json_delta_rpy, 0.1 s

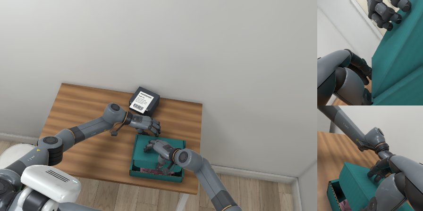R 486 -163 118, -7 30 -95, 70 69 17, 72, tips 17 2 124, 28 91 125, 6 92 125, -17 92 121. L 640 -126 43, 5 -53 -85, -10 84 -53, 26, tips 17 -26 123, 25 -67 125, 6 -68 125, -14 -68 121. Base. Camera -112 -246 1323, 58 9 -81, 25 -97 8

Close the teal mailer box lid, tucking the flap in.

{"right": {"position": {"x": -1.3, "y": 0.5, "z": -1.7}, "rotation": {"roll": 0.0, "pitch": -1.0, "yaw": 0.0}, "grip": 0.60}}
